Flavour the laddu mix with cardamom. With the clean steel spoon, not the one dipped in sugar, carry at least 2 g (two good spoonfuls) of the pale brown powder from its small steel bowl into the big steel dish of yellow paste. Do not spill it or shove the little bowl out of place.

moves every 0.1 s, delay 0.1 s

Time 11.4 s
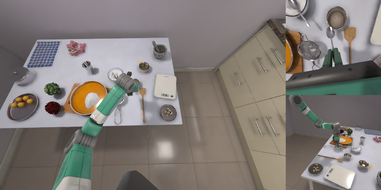C569 R480663321501599514599497516008e432623238

R512491528476508497500
R510498521482506498500
R506501513489504499500
R502503505
R500501502499500500500
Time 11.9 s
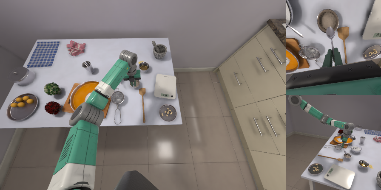C569 R484660332504598481600497506008e443604265

hold
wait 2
R500501500
hold
R500503500
R500508500
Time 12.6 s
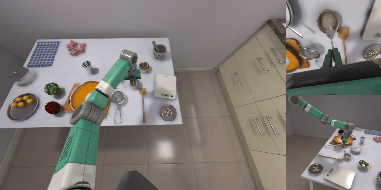C569 R484661332504598481600497506008e444603266

R500514501
R500518502501500500500
R500519503502500500500
R500517502502500500500
R500515502503500500500
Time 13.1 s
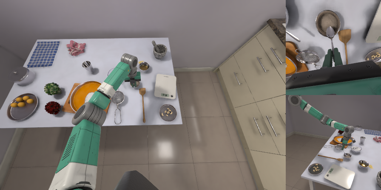C569 R484668333504598482600497506008e445604265

R500514503504500500500
R500512502507500500500
R500510501510500500500
R499508499512500500500e489518480
R500509499513500500500e490520478
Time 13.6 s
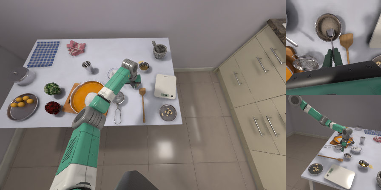C569 R484675334504600493600497506008e444608262

R500508500513500500500
R500508501513500500500
R500507503511500500500
R501507504509500500500
R500506504509500500500
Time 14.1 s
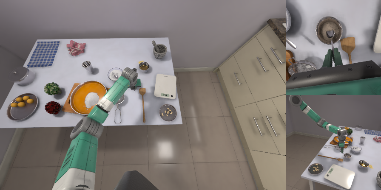C569 R484678334504599514600495505008e439616252

R499506502511500500500
R499505499512500500500
R500503498512500500500
R500501497513500500500
R500501496515500500500e499519469
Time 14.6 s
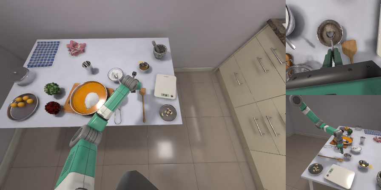C569 R484681335504594533600495504008e437622243

R500502495517500500500e502522463
R500502495519500501500
R499500496520500501500
R499499496520500500500
R499497496520500500500
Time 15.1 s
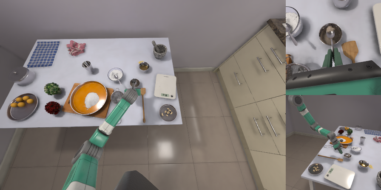C569 R484681333503580560600495502008e437632225

R499495498521500500500
R499494499519500500500
R499495499514500500500
R500497500509500500500
hold
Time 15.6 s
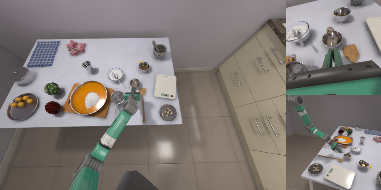C569 R483679332503559581600494500008e439637209

hold
hold
R499500500
hold
hold
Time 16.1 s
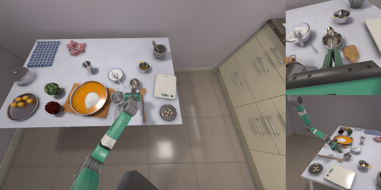C569 R484679332503557582600494500008e440637208

hold
R498495498499497500500
R496489495497494500500
R494481490495489500500
R490477487494484500500
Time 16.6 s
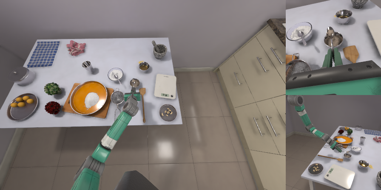C569 R483676330499559581600494506008e440637208

R488480485494481499500
R485486485494478499500
R482492485494474498500
R480495484495471498500
R477496485496470498500
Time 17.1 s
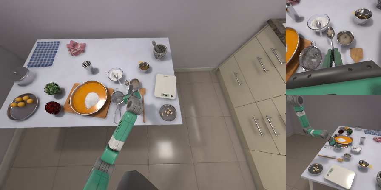C569 R475668323473568569591494542008e452641206

R473497487496469498500
R472497489496468497500
R472498489496468497500
R470497491496469496500
R466494494496470495500
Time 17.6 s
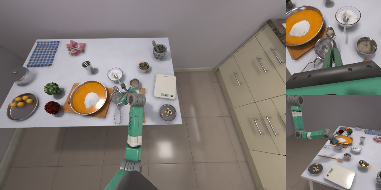C569 R462667317447574542557494582008e487642207

R465493496495471491500
R464493497495472487500
R462494498496473483500
R461495498497475479500
R462495498498478475500
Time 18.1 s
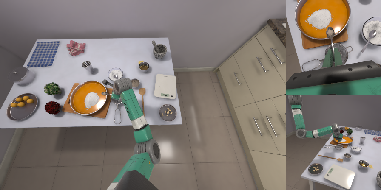C569 R444664315453588510510494599008e507630228

R464493498500482473500e488466560
R469491499502486472500
R475489500503490471500
R476488498504493468500
R474487498505494466500
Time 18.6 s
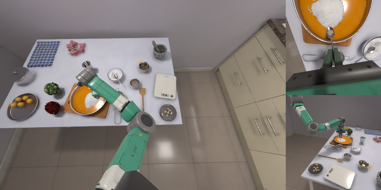C569 R429660314498600504482496598008e499614257

R473488496506496465497
R472489495506497465500e430467531
R471491493506498465500e422454529
R471492494507499465500e413446521
R474494496507500469500e411455505
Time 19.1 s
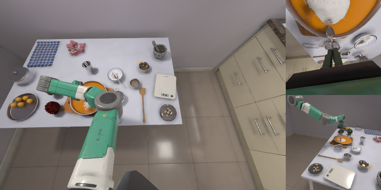C569 R415655312556582515474500597008e468596275

R477497496506500473500e417472487
R483499497504500481500e436488481
R489500498502500488500e460497482
R496501499
hold
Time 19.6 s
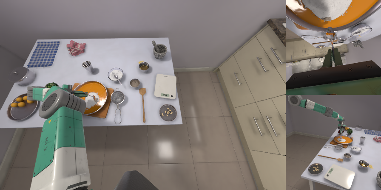C569 R406654310581555520475502597008e432584271

hold
hold
R500500500
hold
hold
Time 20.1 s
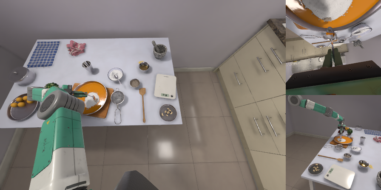C569 R406654310581555520475502597008e431584270

hold
R504498502500501501500
R509496504500501503500
R519491508500502506500e526483520
R527488512499503508500e537472524
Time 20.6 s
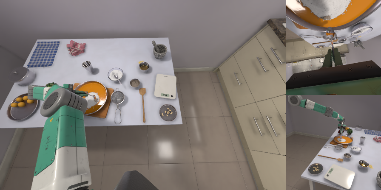C569 R408653311580557519476501597008e434583272

R539485517498506511500e552467526
R548486519497507514500e565471524
R557490521498509516500e574479519
R561496522498510517500e580486510
R564500522499511517500e578490502
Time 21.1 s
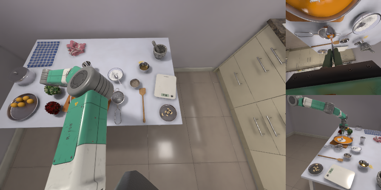C569 R430647320566574510486500599008e461570283

R566503523500511518500e579494494
R567504523501512518500e576498487
R567505521501513518500e572506480
R568505520502513517500e565508476
R567506519503512516500e557508474
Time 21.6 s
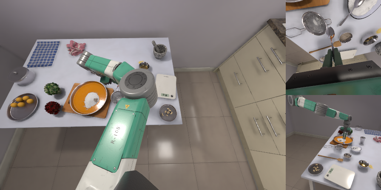C569 R463648331541591499507498600008e499568280

R560506517503511514500e545506476
R551506516503509511500e533505480
R541507514502507507500e519506487
R535511512502505505500e512507491
R528518510501504503500
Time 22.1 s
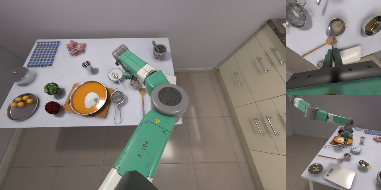C569 R491652340521598498525497597008e520572269

R524522509501503502500
R515521506
R508514504
R503508502
hold
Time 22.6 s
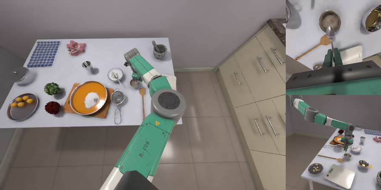C569 R499660343519598498527497596008e520577268

hold
hold
R500505500
R500511500
R499517500501501500500
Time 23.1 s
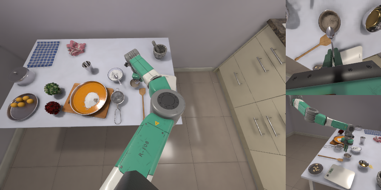C569 R499662343519598498527497596008e519577268

R500519501501501501500
R499519501e494509500
R499516501501500502500e496506501
R497513501502500503500
R498512500503500505500
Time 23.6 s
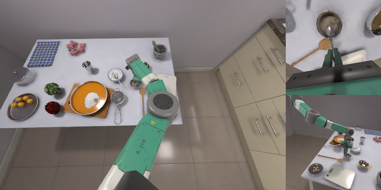C569 R498671343517598499528496596008e517582268

R499510500503500508500
R500508501504500510500
R501508500504500512500
R501508500504500512500
R500508500504500512500
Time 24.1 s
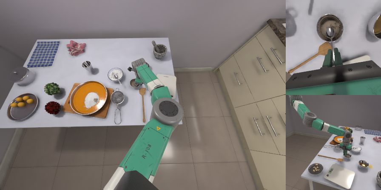C569 R498675343502600505529495596008e521586264

R498508501505500511500
R496507501504500510500
R496506501503500509500
R498505502503500510500
R500505500504500511500e505509490
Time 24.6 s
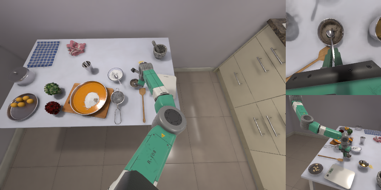C569 R497679344484598511530494595008e524592258

R502504499505500511500
R503502499504500511500
R503501499505500513500
R504501499505500515500
R505502499506500517500
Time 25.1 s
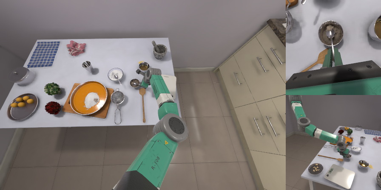C569 R498680344464591518531493595008e526598252

R504501500507500518500
R503499500507499519500
R503498500506499519500
R503496501507500519500
R502495501507500519500
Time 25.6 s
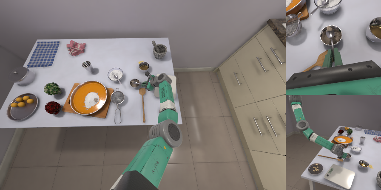C569 R500680344437573527533493594008e524605248

R502496500505500515500
R500496502504500510500
R500497501502500505500
hold
hold
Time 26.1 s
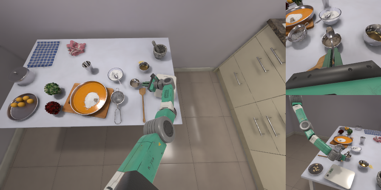C569 R500678344424557532534493594008e518606252

hold
hold
hold
R498496499499499499500
R494491497499499498500
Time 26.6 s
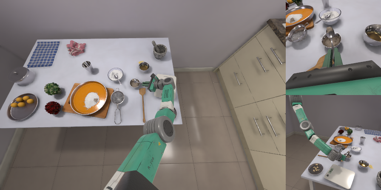C569 R500678344424557531534493594008e518606253

R488483494499497496500e521503478
R482478491498496495500e523500477
R476480489498494494500e518499482
R471487487498493494500e512500487
R460492482498491494500e507501491
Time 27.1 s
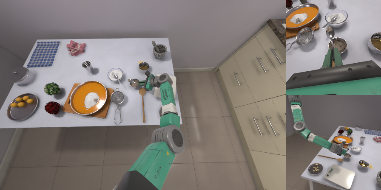C569 R492670340428565525527493596008e526607244

R452493480499489495500e504501494
R444494476499487494500
R442495475499487494500
R442494476499487493500
R444494477499488491500e496492514
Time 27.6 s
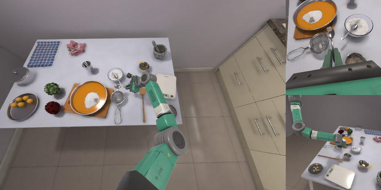C569 R466667329432573510507493600008e528607241

R449493480500489487500e497485520
R453493482500491484500e494480526
R456494483501492479500
R458495485502492475500
R462494487503493473500
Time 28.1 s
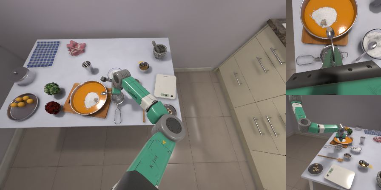C569 R442664319455589500488494599008e525600252

R467492490504495473500
R474490493504497472500
R477489495505497471500e447470541
R476488496505498469500e435469539
R476488495506499467500
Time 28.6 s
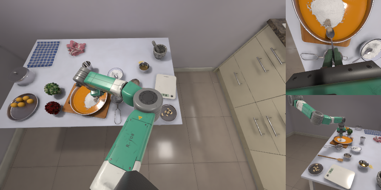C569 R427660315502600505478495597008e506585273

R474488494506499465500
R473489494506499465500
R472492494506499465500
R472494495506500466500
R475497494506500469500
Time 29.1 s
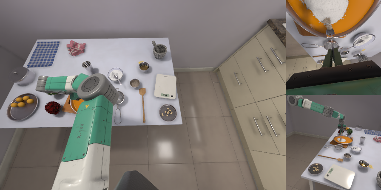C569 R414654312557581516475499597008e464577282

R479499495505500474500
R486501496503500481500
R492501498502500488500
R498501499
hold
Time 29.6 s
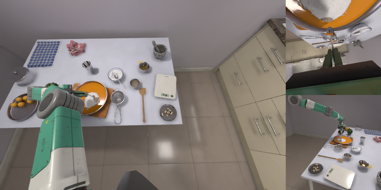C569 R406654311581555521475501597008e431583271

hold
hold
R500501500
hold
hold
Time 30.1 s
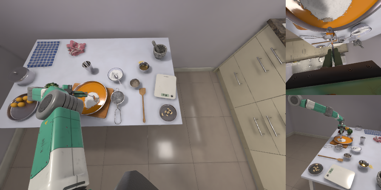C569 R406654310581555521475501597008e431583270

R500500500500500499500
hold
R500500500500500500500
R504498502500501501500e505494504
R509495504499502503500
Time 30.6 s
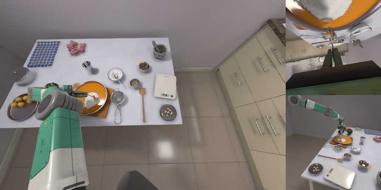C569 R406654310581555521475501597008e430583270

R517491508499505505500
R526488511499507508500e534479522
R536486515499510511500e548473525
R545485518499513514500e556468526
R553489519499516515500e563474521
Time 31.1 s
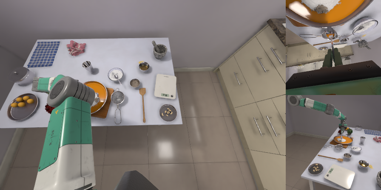C569 R418649316575565511486500599008e444575278

R557494519500519516500e568482514
R561500518501522517500e574492506
R564502518503524517500e576496499
R565504516505525517500e576498492
R566504515507527517500e575500486
